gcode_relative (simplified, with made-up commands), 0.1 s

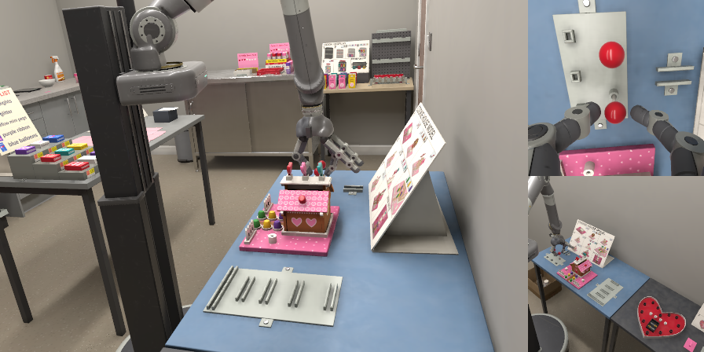R 493 32 79, 5 -2 -100, 94 -33 5, 37, tips 0 -32 176, 30 125 157, 0 29 178, -30 125 157. Base. Camera 410 -1261 546, -6 94 -34, 100 4 -9

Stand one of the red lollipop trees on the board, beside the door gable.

G91 G1 X0.0 Y0.0 Z0.0 A0.0 B0.0 C0.0 S27.1
